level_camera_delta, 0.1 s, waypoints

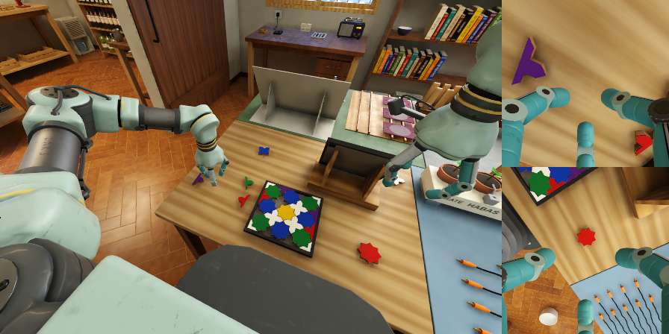R 311 297 243, 0 100 1, 99 0 14, 67, tips 0 -42 147, 36 21 147, -36 21 147. L -134 550 458, 1 100 0, 79 -1 62, 37, tips 0 26 146, 23 -13 147, -23 -13 147. Base. Head 23 47. Camera 603, 0 74 68, 100 0 0

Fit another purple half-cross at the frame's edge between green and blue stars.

R500500500500500500499t500500500i500500500m500500500 L430523524500499501499t500501500i500500499m499500499 B500500501 E499500
